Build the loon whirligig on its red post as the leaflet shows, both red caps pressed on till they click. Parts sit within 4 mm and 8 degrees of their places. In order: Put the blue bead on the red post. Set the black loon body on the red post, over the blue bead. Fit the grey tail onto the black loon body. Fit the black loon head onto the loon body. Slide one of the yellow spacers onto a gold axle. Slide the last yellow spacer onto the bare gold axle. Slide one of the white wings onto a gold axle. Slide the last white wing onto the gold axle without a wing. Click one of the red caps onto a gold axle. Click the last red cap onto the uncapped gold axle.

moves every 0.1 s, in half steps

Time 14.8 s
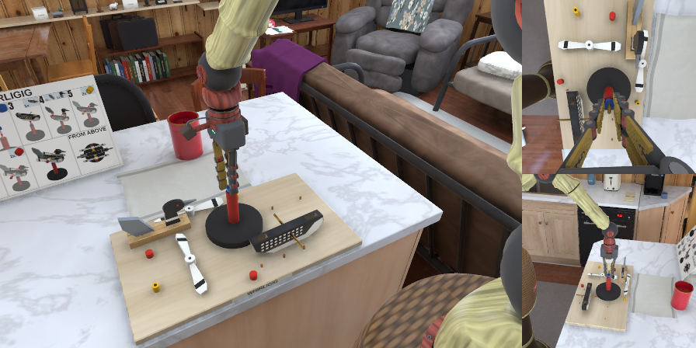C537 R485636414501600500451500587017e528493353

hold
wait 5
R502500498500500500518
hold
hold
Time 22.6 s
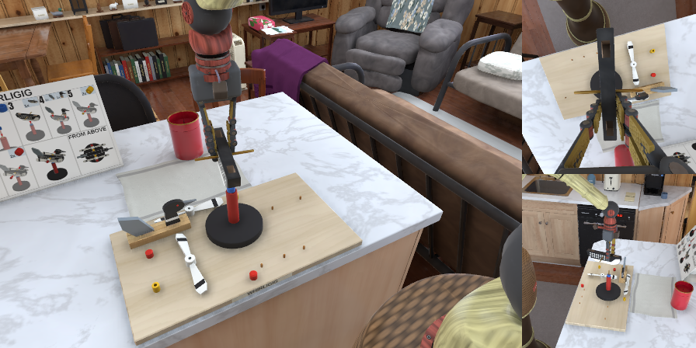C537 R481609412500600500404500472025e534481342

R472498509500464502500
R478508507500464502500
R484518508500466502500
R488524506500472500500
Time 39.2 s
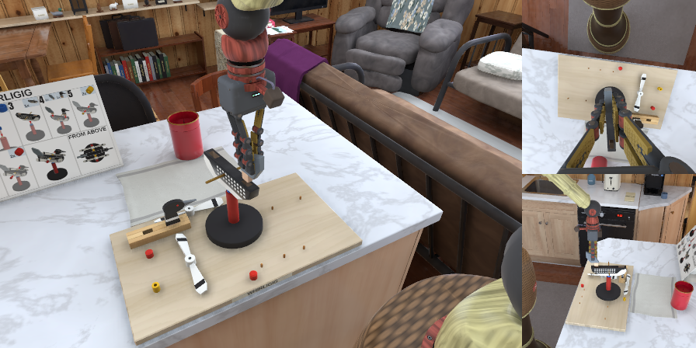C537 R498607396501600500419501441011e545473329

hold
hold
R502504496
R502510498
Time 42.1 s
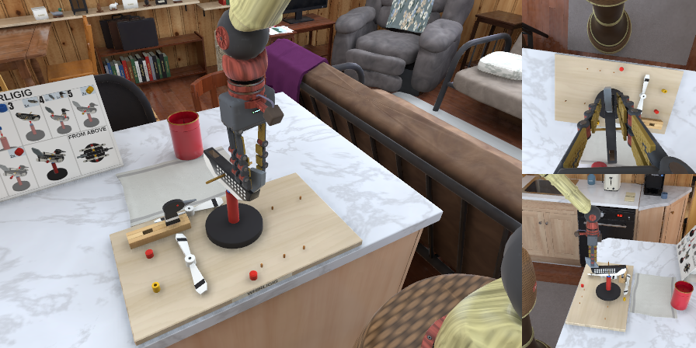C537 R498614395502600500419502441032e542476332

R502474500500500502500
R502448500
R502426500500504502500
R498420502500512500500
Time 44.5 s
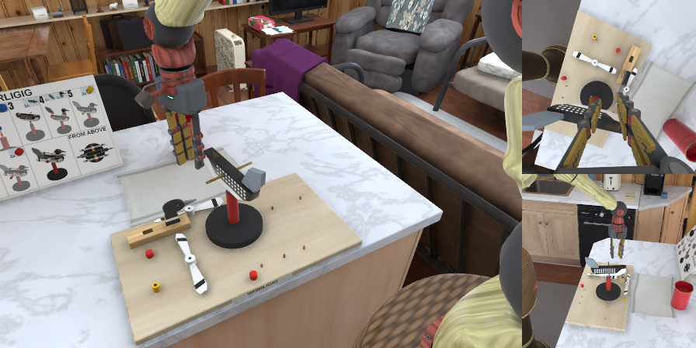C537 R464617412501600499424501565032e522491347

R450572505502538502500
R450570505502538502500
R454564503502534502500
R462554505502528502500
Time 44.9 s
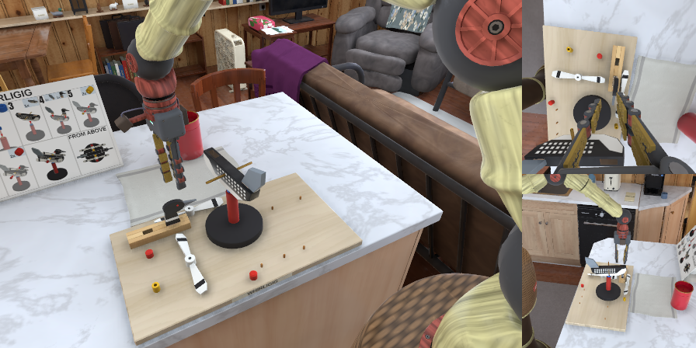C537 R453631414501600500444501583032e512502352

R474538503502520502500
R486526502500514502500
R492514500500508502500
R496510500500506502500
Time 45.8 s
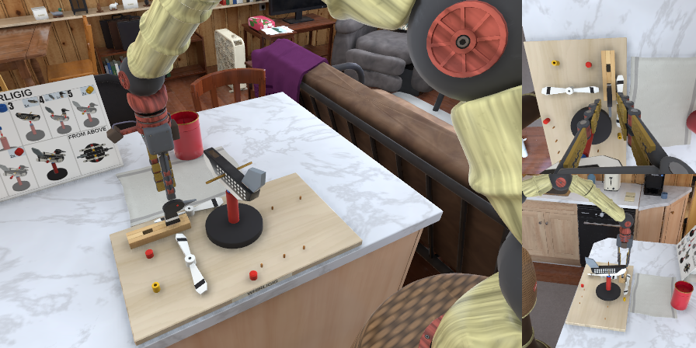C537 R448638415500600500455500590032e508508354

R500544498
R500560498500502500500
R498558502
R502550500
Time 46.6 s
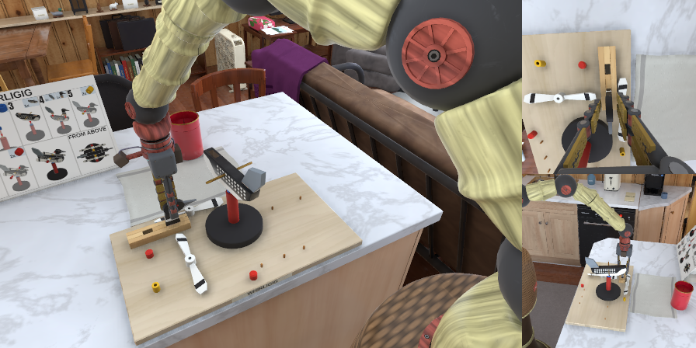C537 R447653414500600500456500590032e504517358

R502500500500500502468
R502502500
R504502500500500500500
hold
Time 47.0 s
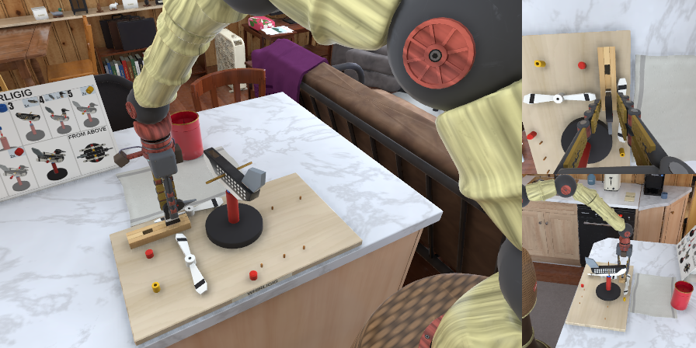C537 R447653415500600500456500590032e505517358

hold
hold
hold
hold
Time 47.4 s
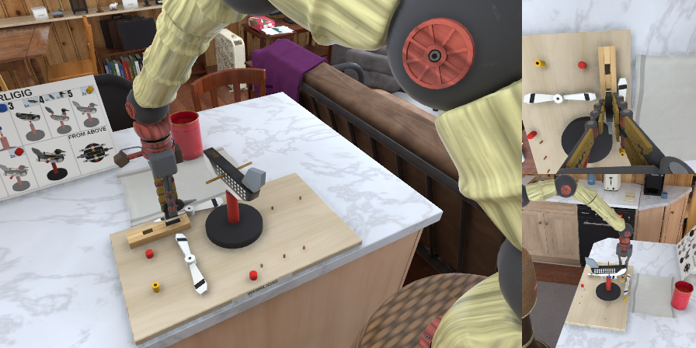C537 R447653415500600500456500590014e505517358

hold
hold
hold
hold
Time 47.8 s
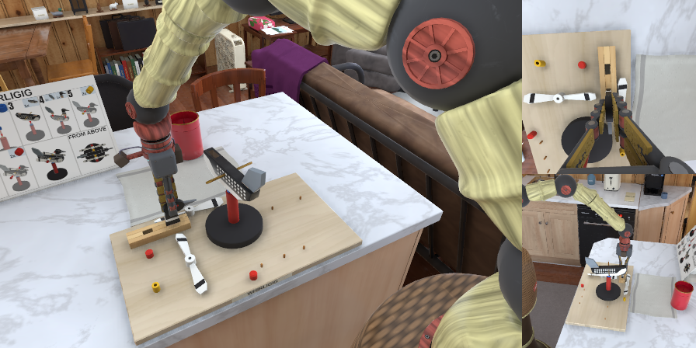C537 R447653415500600500456500590012e505517358

R504474498
R504446500500498500500
R506418502500492500500
R512414502500484500500
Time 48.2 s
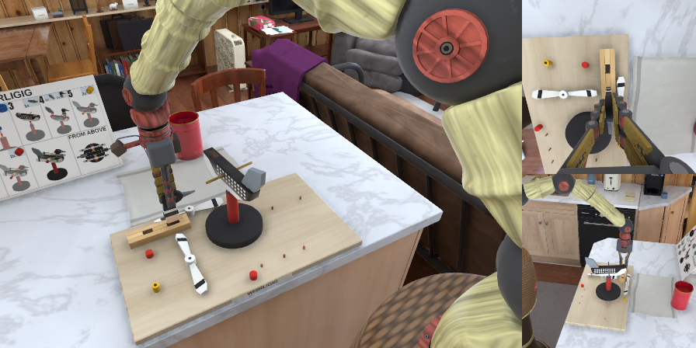C537 R447644415500600500454500589012e507511355

R516422504500472500500
R520440506498464500500
R520454508498462498500
R520456508498462498500
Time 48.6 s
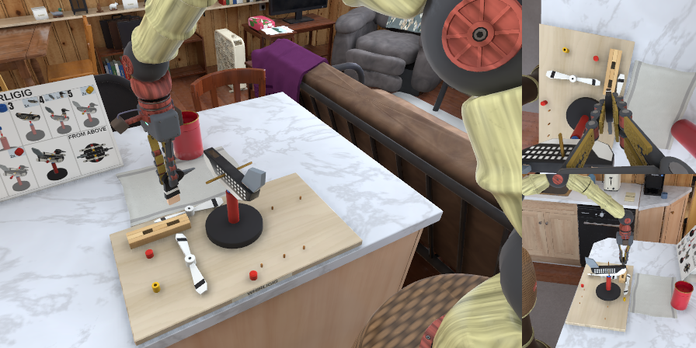C537 R450630416500600499435500576012e512503353

R522458507500460498500
R522456507500460500500
R524456507500462500500
R524456509500462500500
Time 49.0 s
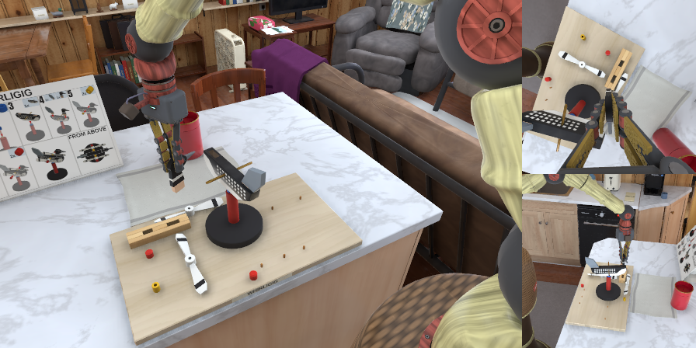C537 R454621418500600499417501555012e516498352

R524456513500460500500
R524458513498460498500
R526458513498462498500
R528460515500462498500
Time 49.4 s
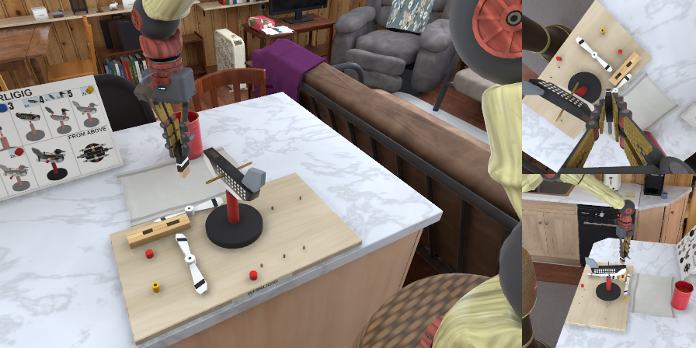C537 R459612420501600499404501530012e520494351

R528458515500460500500
R528456513500460500500
R530456513500462500500
R530460515500462498500
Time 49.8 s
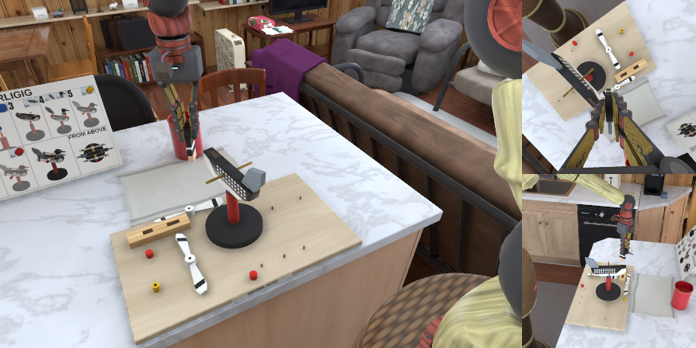C537 R464603423501600499400501502012e524489350

R528466515500462498500
R526472513500460498500
R524480511498460500500
R524486509498462500500
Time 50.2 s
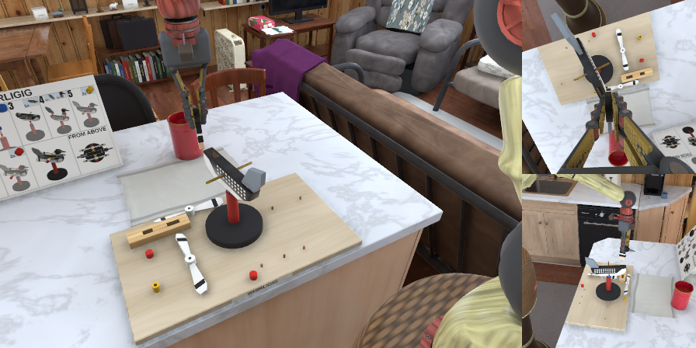C537 R469597426502600499404502473012e527487349

R522496509500462500500
R522502507500462500500
R520510504500466498500
R516514504500472498500
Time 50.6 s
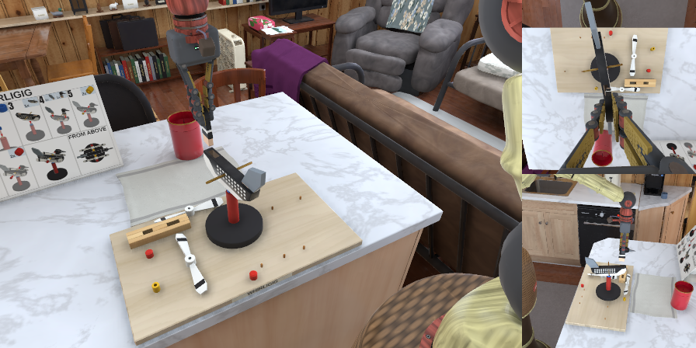C537 R472597428502600499414502449012e529487350

R512520502500482500500
R508522502500490500500
R506520500
R504514500502498500500
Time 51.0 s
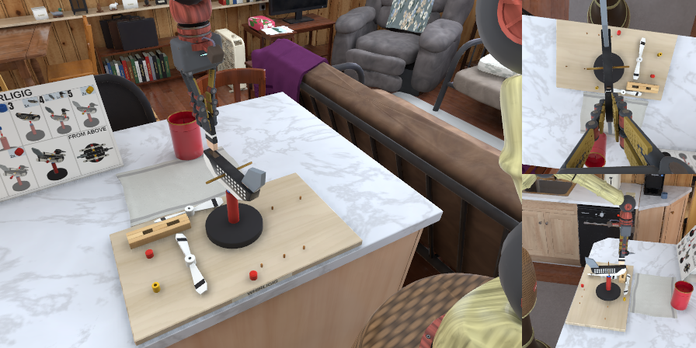C537 R474601428503600499419502441012e528488351

R504508498
hold
hold
hold
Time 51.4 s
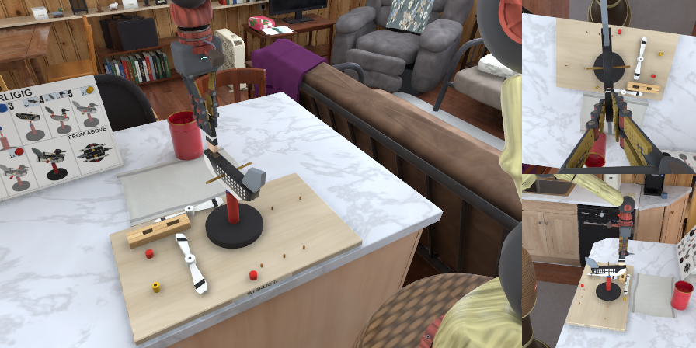C537 R474602428503600500419502441012e528488351

hold
R504504498500500502500
R508506496502498504500
R510508494502498506500
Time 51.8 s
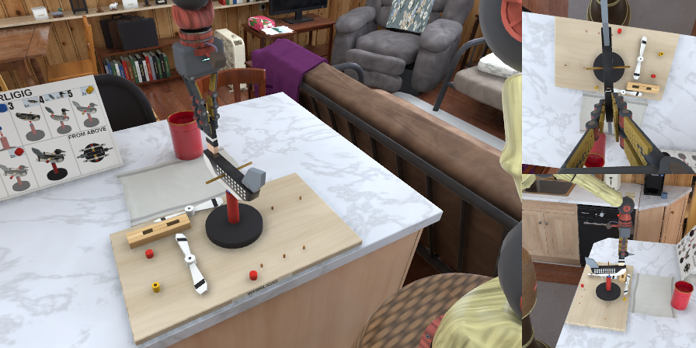C537 R474603428501600501420501440012e529488351

R510508494502500506500
R508508494502500506500
R504512498
R502514500
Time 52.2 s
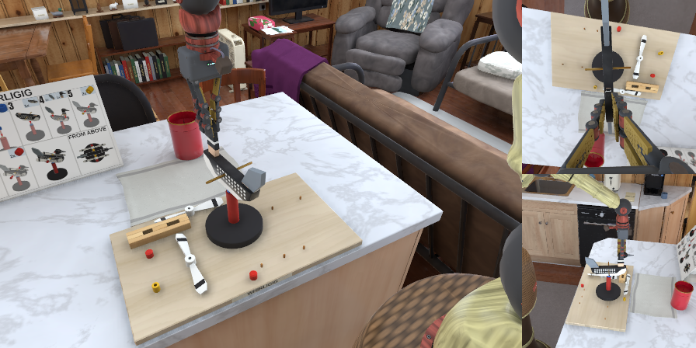C537 R475605427498600502420499440012e530487350

R502514500
R502512500
R504512498
R504512498
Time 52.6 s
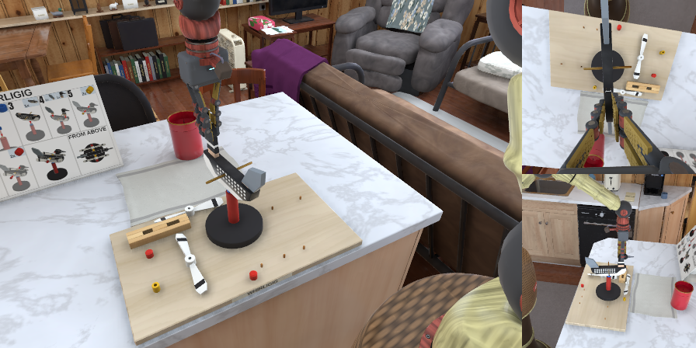C537 R475607427498600502420500440012e530488350

R504512498
R504512498
R504512498
R504510498
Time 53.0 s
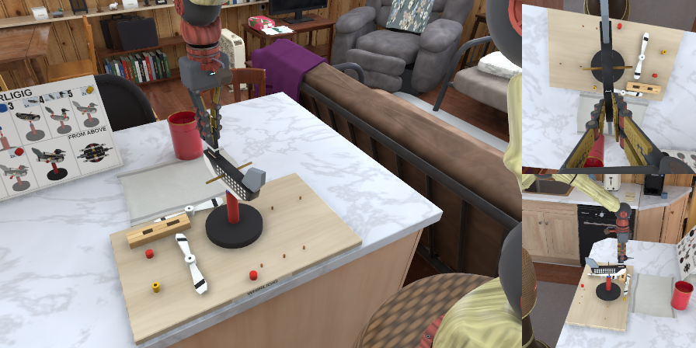C537 R475609427498600502420500440012e529488351

R504506498
hold
hold
R504502498500500500520
hold
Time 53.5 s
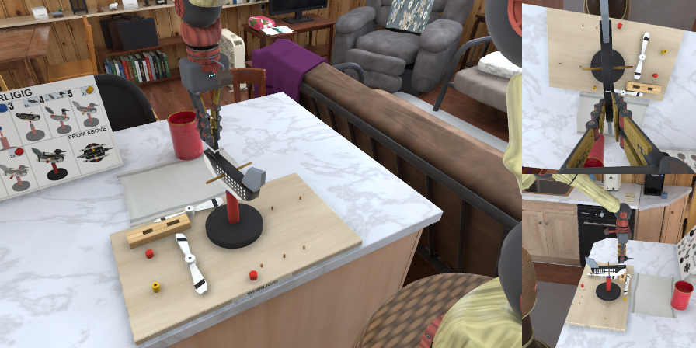C537 R475610427498600502420500440012e529489351

hold
hold
hold
hold
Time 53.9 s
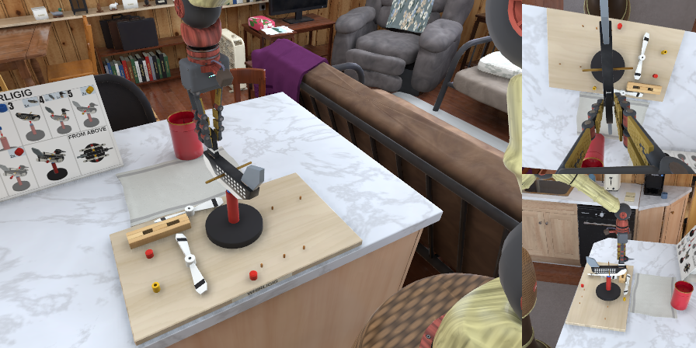C537 R475610427498600502420500440025e529489351

hold
hold
R504496500
R504476500
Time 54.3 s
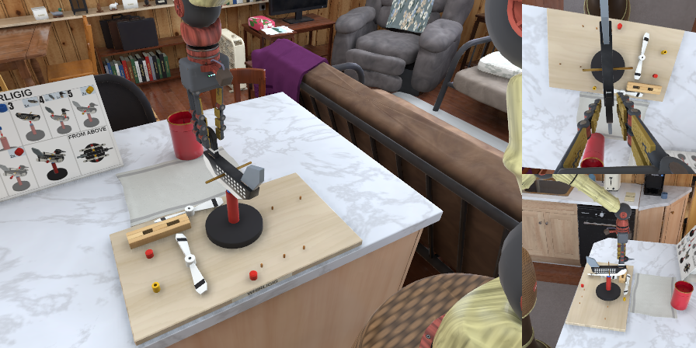C537 R475610427498600502420500440032e529489351

R506452500500500500497
R516440516500494500500
R529444535500488500500
R543474561498482498500
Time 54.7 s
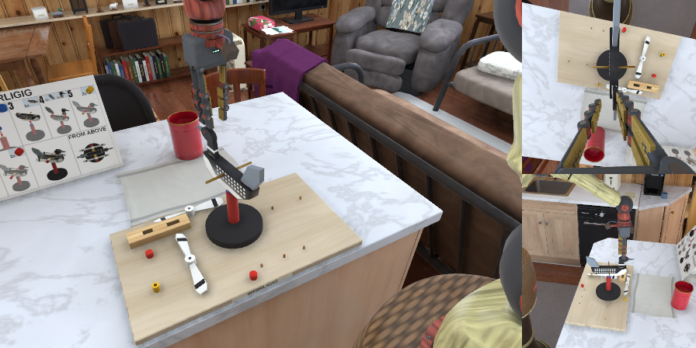C537 R478598432498600502423500436030e532486350

R550512577498478498500
R544558571498478498500
R531586551500482498500
R515602524500488498500
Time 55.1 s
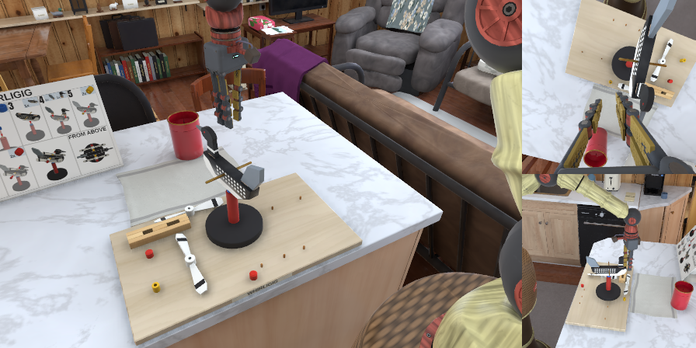C537 R486610445499600499433499426029e533494361

R506608508502494500500
R500610498502496500500
R498612496502496500500
R498612498502496500500
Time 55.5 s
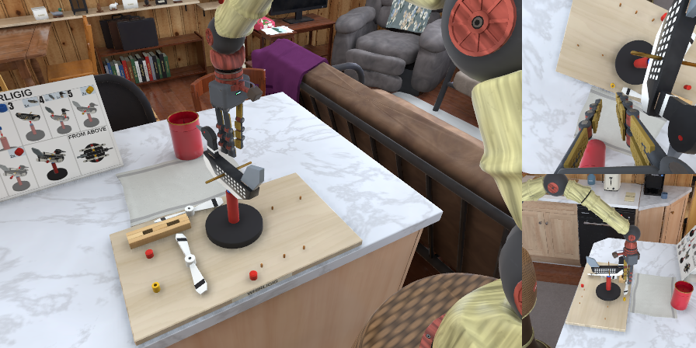C537 R486632446500600499436499423029e529504368

R498610498
R498598498502498500500
R500584496500498500500
R500560496
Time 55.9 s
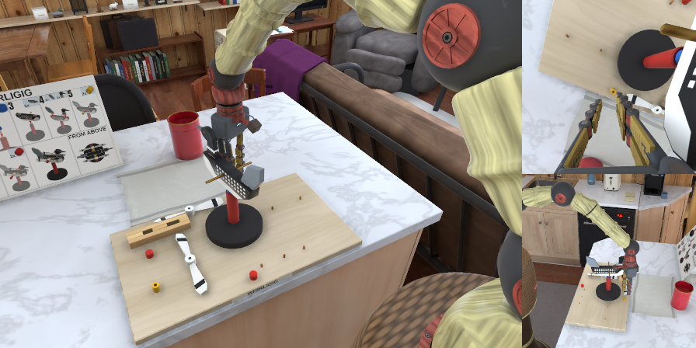C537 R485651446500600499437500423029e525516373

R502538498502498502500
R502522498
R502514498
R502508500500500500500
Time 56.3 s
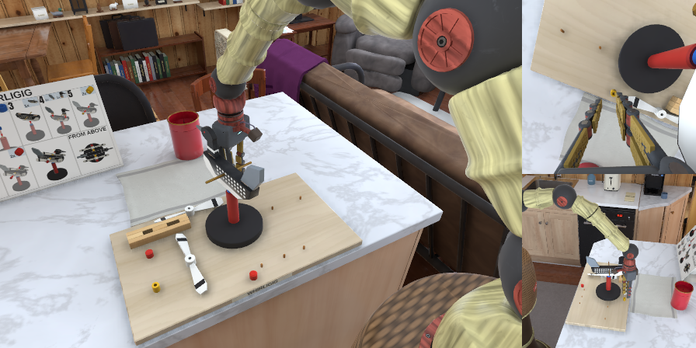C537 R485656446500600500437500422029e525519375

hold
hold
R502502498
hold
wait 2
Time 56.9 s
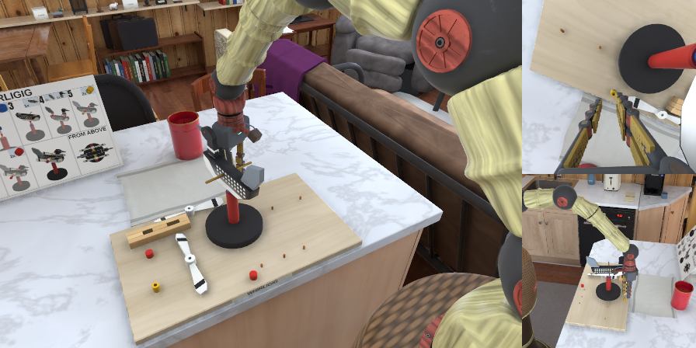C537 R485656446500600500437500422029e525520375

R500502498
hold
hold
hold
R502516492
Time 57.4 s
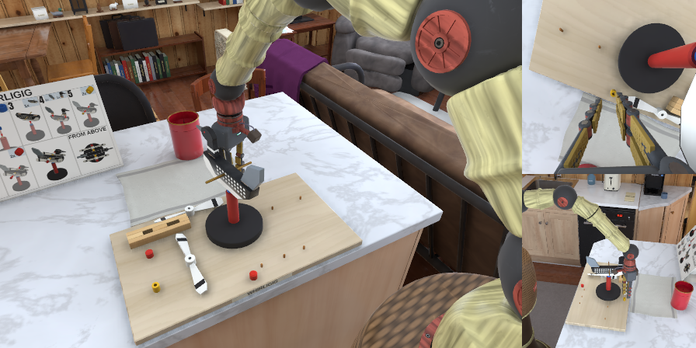C537 R485656446500600500437500422029e524520375

R502532488
R502544484
R500542490
R502536492
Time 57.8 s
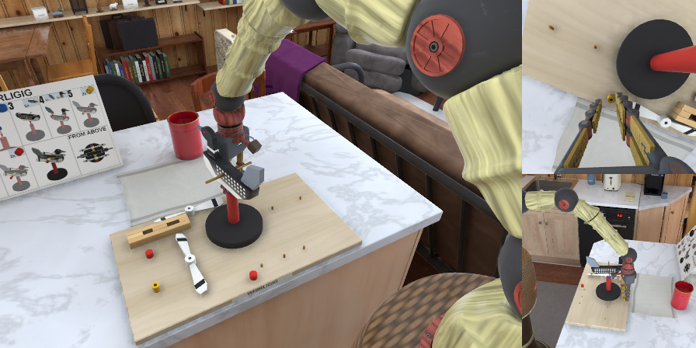C537 R484664444500600500437500422029e523524376

R502528494
R502514496
hold
hold
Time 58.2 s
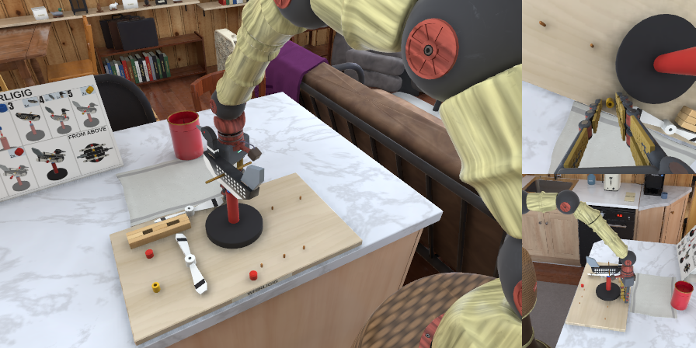C537 R485667443500600500437500422029e522526377

R502500498500500500471
hold
hold
hold
hold
